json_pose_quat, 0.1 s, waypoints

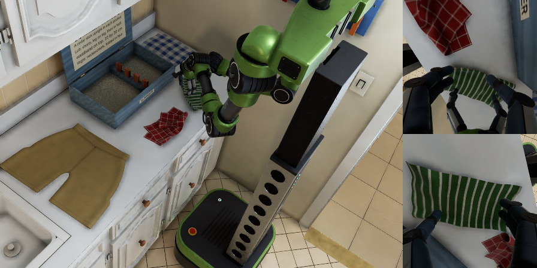R 476 -185 53, -1 1 -100, -92 38 2, 105, tips 0 -61 146, 12 61 147, -12 60 146. L 491 -87 109, -3 1 -100, 93 -38 -3, 59, tips 0 39 146, 12 -37 146, -12 -37 147. Base. Camera -259 1169 1539, 28 -58 -77, -79 -59 15
{"right": {"position": [0.476, -0.185, 0.053], "rotation": [0.001, 0.555, -0.832, -0.009], "gripper": 0.105, "thumb": [0.000, -0.061, 0.146], "index": [0.012, 0.061, 0.147], "middle": [-0.012, 0.060, 0.146]}, "left": {"position": [0.491, -0.087, 0.109], "rotation": [0.011, -0.829, -0.558, 0.008], "gripper": 0.059, "thumb": [0.000, 0.039, 0.146], "index": [0.012, -0.037, 0.146], "middle": [-0.012, -0.037, 0.147]}, "base": [0.000, 0.000, 0.000]}

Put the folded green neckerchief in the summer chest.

{"right": {"position": [0.471, -0.198, 0.056], "rotation": [0.000, 0.548, -0.837, -0.007], "gripper": 0.096, "thumb": [0.000, -0.058, 0.146], "index": [0.012, 0.056, 0.147], "middle": [-0.012, 0.055, 0.146]}, "left": {"position": [0.498, -0.105, 0.102], "rotation": [0.011, -0.841, -0.540, 0.008], "index": [0.012, -0.036, 0.146], "middle": [-0.012, -0.038, 0.147]}}
